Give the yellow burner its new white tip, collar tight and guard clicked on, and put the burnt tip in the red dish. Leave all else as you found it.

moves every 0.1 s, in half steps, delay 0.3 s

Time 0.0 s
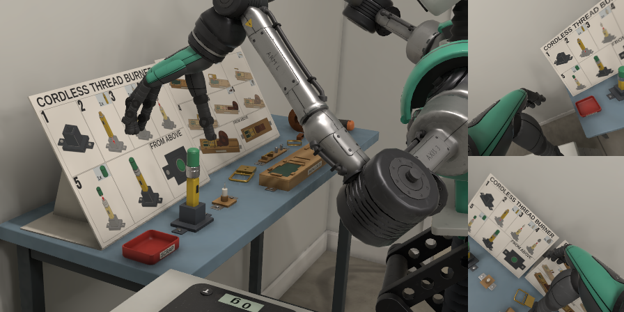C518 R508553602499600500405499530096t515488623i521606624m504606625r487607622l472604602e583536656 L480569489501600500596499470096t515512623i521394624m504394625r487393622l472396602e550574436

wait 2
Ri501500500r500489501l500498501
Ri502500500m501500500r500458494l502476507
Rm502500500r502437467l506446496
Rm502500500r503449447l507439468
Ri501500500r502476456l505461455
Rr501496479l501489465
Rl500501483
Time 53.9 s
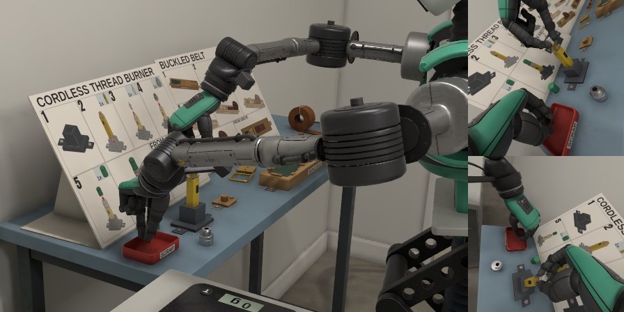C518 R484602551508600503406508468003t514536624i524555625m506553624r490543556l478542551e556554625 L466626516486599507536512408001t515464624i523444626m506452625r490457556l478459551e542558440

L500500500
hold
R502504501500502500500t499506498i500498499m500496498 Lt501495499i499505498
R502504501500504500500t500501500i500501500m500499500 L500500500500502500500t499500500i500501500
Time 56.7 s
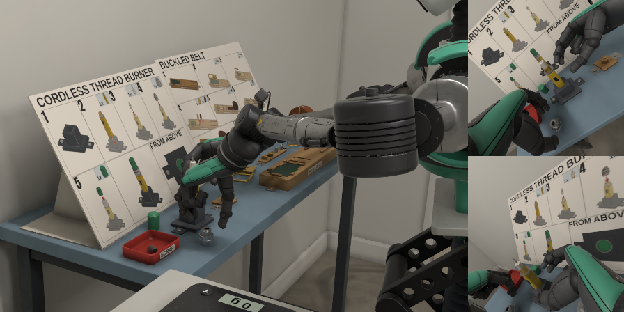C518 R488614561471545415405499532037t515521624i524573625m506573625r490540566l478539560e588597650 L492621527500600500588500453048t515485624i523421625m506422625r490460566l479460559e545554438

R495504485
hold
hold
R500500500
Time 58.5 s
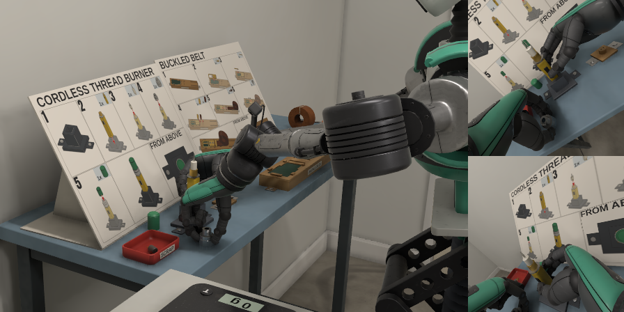C518 R485618553470544415406500533014t515533623i523562625m506562625r490540563l479539557e584602642 L492631527500600500588500453018t515469623i524436625m506436625r490460564l479460557e543555439

Rt504529487i497480492m499484492l500500498 L500494500t502482494i498509497m500508497r500500497l501499498
Rt503527489i498482493m499485493r500501497l500501498 L503484499500498500500t501485496i498508498m500507498l500500498
Rt503525489m500486493l500501498 L502466501500488500500t501487496i498507498m500506498r500499497l500500498
Rt503525490i498483494 L498442504500476500500t501488497i499507498l500500498
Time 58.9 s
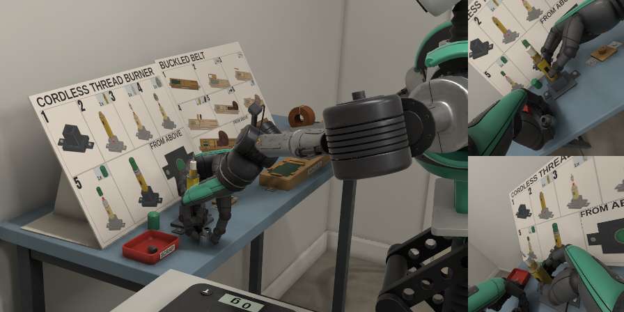C518 R485618553470544415406500533014t515533623i523562626m506562625r490540560l479540554e584602642 L492631527500600500588500453018t515469624i524437625m506436625r490460561l479460555e543556439

Rt503524491i497484494m500487494r500501499l500501499 L495418513500456500500t501489497i499506498m500506498
L493402523500430500500r499499499l500499499e454452550
L491392529498408499500r499499499
Rr499501499 L489386532498396499500t502488497l500499499
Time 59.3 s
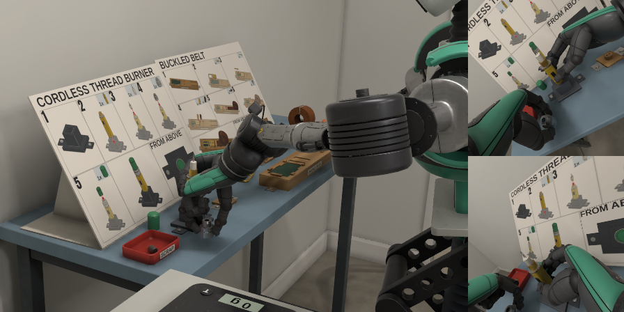C518 R485618553470544415406500533015t515533623i524562626m507562625r490541557l478541552e584602642 L492624527500600500592500461019t515470624i523436625m506436625r490459558l479459552e544554439

L489394539498392499500t502487496i499507498r500499499
Rt503526489i497483494m499486493 L487418542498392499500e445440635
L487448549496392498500t501486496r500499499e464428647
L483474553496392498500t501485496i499508498m500507497e485420658
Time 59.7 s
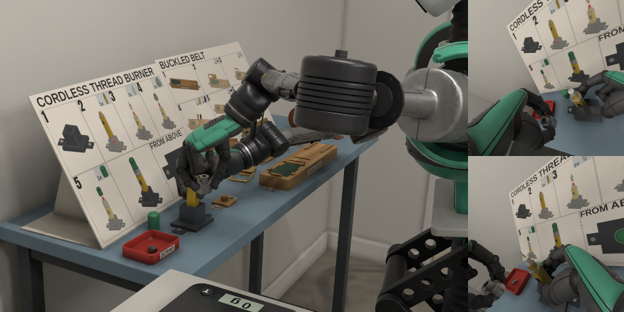C518 R485618553470544415406500533015t515532624i524562626m506562625r490542556l478542551e584603642 L490603532500600501598500519019t515470624i523436625m506436625r490458557l478458551e533544453

Rt503528488i498482493m500485493r500501500 L483492553497394501500m500508497e501434656
L483498547499400502500e505468636
L488508536499414502500m499507497e507494606
L491520522500438500500t501486496i499507498e502512570
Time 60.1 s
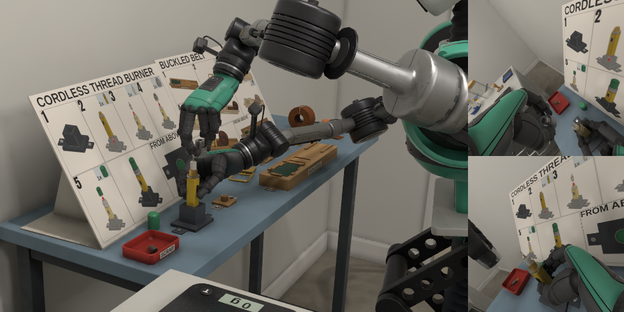C518 R485618553470544415406500533015t515532623i523562626m506562625r490542556l478542551e584602642 L487591542501600500557499582019t515470624i524436625m506436625r490457556l478458551e525530482

Rt502527489i497483494 L495526511500464500500t501487496m500506498e498518538
L501524503t501488496i499506498
Rt502526490i497484494m498486494 L501516498t501488497
hold
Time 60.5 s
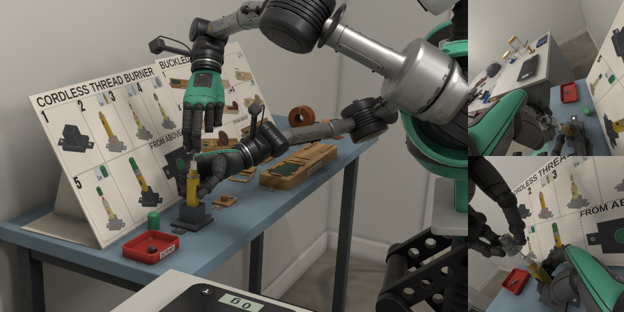C518 R485618553470544415406500533015t515532624i525562626m507562625r490543556l478542551e585602642 L484593550500600500500500600019t515470624i524436625m506436625r490457556l478458551e526527505

Rt502524490m499487494 Lt501486496i499507498
L502498501
hold
Lt501487496
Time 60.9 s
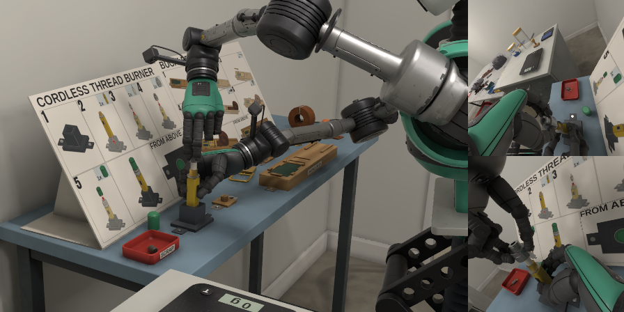C518 R485618553470544415406500533015t515532624i525562626m505562625r490543556l478542551e585602642 L484597550500600500493500600019t515471624i524436625m507436625r490457556l478458551e525529507

hold
L502504501503498499500
L502510501504498495500
L502516501504500495500
L500516500
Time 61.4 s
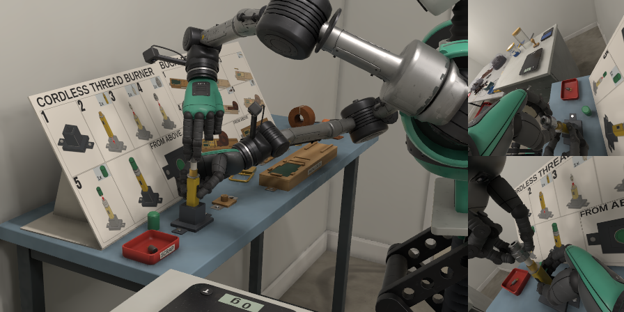C518 R485618553470544415406500533015t515532624i525562626m506562625r490543556l478542551e585602642 L484596550500600500494500600019t515470624i524436625m507436625r490457556l478458551e525529507

L501514498
L503510499
L503506499
L502504501
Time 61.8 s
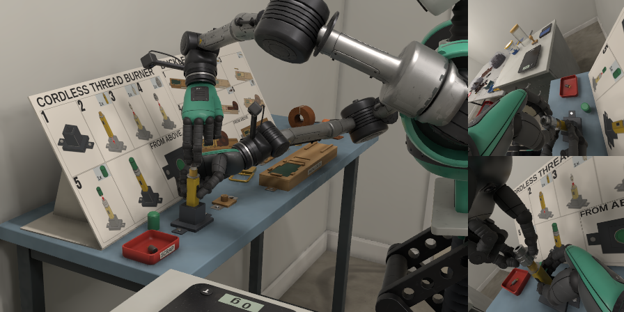C518 R485618553470544415406500533015t515532624i525562626m506562625r490543556l478542551e585602642 L484599551503600502493498600019t515470624i524436625m507436625r490457556l478458551e525531506

L500504500t502486496m499507497
L500506500
L501506498
Lt502485496i498507498
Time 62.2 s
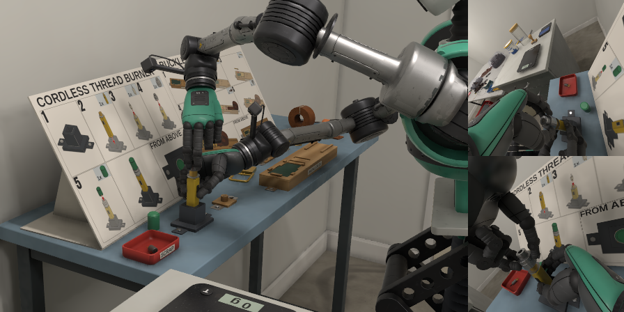C518 R485618553470544415406500533015t515532624i525562626m506562625r490543556l478542551e585602642 L484601550502600502493498600019t515470624i524436625m507436625r490457556l478458551e524531506

Lt503483495i498508498m500507498
hold
hold
L501500498502500496500t502483495
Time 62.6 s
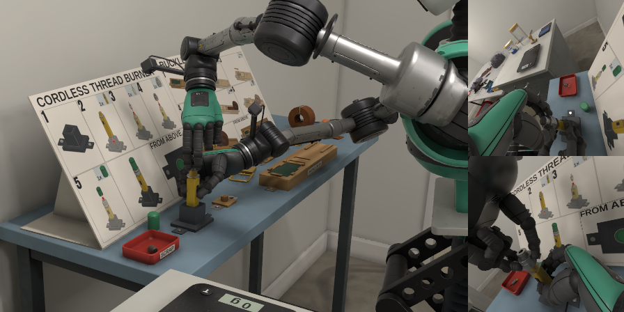C518 R485618553470544415406500533015t515532623i525562626m506562625r490543556l478542551e584602642 L484601550502600502493498600019t515470624i524437625m506437624r490457556l478458551e524532506

L501498498503500493500
hold
L501500498t502485496i499507498m500506498
L501502498t501486496
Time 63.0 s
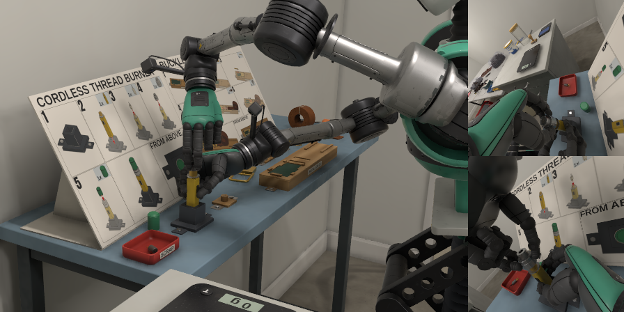C518 R485618553470544415406500533015t515532623i525562626m506562625r490543556l478542551e584602642 L484601550503600502493498600019t515470624i523437625m506437625r490457556l478458551e524532506

L501506498
L500506500t501487496
L502504501i499506498
L502502501t501488497m500505498
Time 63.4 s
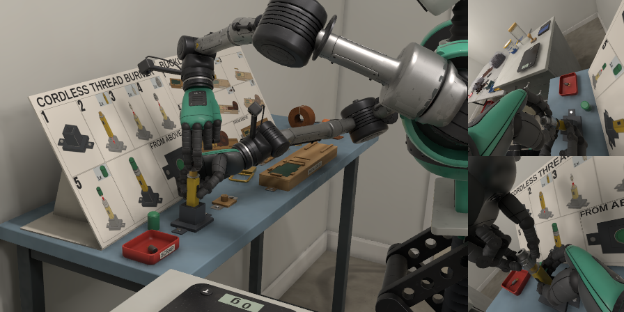C518 R485618553470544415406500533015t515532623i525562626m506562625r490543556l478542551e585602642 L484601550506600503493497600019t515470624i523436625m506436625r490457556l478458551e524532506

hold
Lt501487496i499507498
Lt501486496m500506497
hold
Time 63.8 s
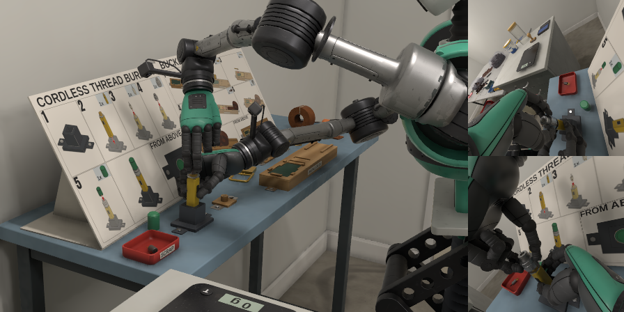C518 R485618553470544415406500533015t515532623i525562626m506562625r490543556l478542551e585602642 L484603550506600503493497600019t515470624i523436625m506436625r490457556l478458551e524533506

L502500501498500499500
L502500501496500500500t501484496i499508498m500507498
L502504501t501484495
L502506501500504500500m500508497
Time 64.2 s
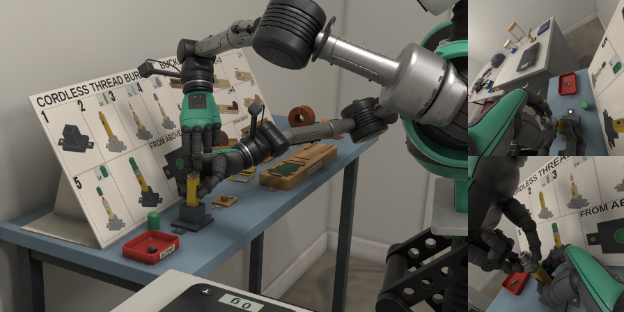C518 R485618553470544415406500533015t515532623i525562626m506562625r490543556l478542551e585602642 L484603550506600503493497600019t515470624i523436625m506436625r490457556l478458551e524533506

L501504498500540500500t501485496m500508497e505482489
L501502498500584500500t501487496m500507497
L502502501500610500500t501488497i499507498
L502502501500616500500i499506498m500505498e513460436
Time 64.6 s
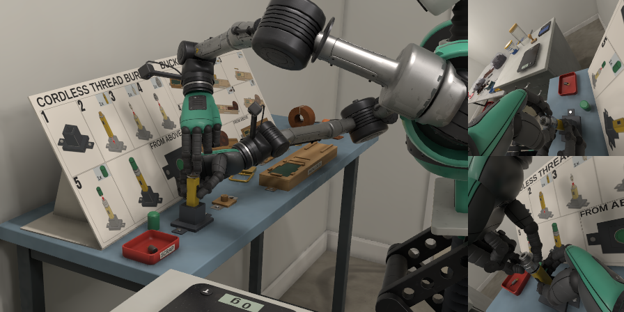C518 R485618553470544415406500533015t515532623i525562626m506562625r490543556l478542551e584602642 L484603550506600501494499600019t515470624i524436625m506436625r490457556l478458551e524533507

L503502499500616500500
L504502500500616500500
L504504500500616500500t502487496
L504504500500616500500e510522390
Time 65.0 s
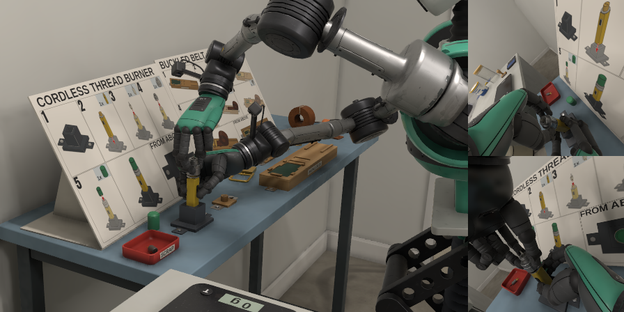C518 R485618553470544415406500533015t515532623i525562626m506562625r490543556l478542551e584602642 L484604550505600497558499581019t515471624i524437625m506436625r490457556l478458551e526526498

L503502499500614500500
L504502500502614501500t501484495i499507498m500507497e517552390
L504502500502610501500t501482494i498508497
L503502499502606501500i498509497m499508497
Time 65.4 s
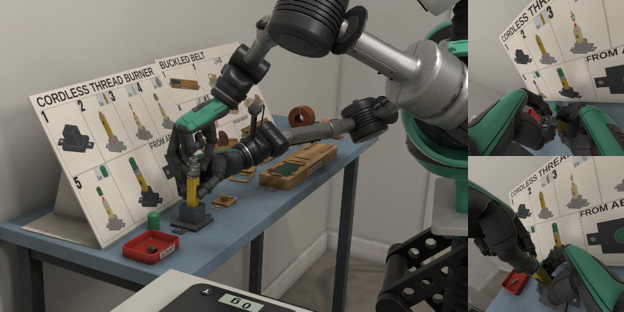C518 R485618553470544415406500533015t515532623i525562626m506562625r490543556l478542551e584602642 L484604550502600493599499513019t515471624i524437625m507436625r490457556l478458551e528525479

L503502499502598501500t502481494
L501502498502588501500t502479493i499510497m499510496
L500502500502584501500t502478492i499511497e501544477
Re500502500 L500500500502586501500e489566489
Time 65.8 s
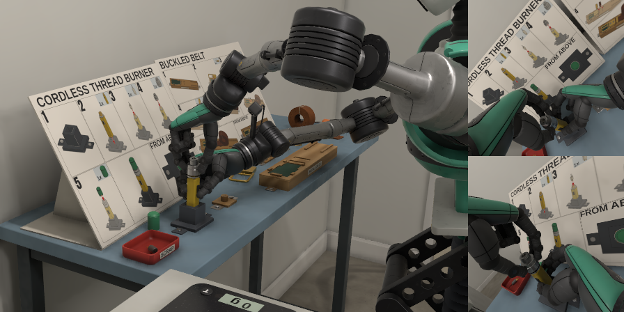C518 R485618553470544416406500533015t515532623i525562626m506562625r490543556l478542551e585602642 L484604550497600493580499440019t515470624i523436625m506436625r490457556l478458551e532534460

L498500499500588500500e479584504
L498500499501594498500
L500502500501604498500t501480494i498510497m500508497
L500500500500612500500t501482494
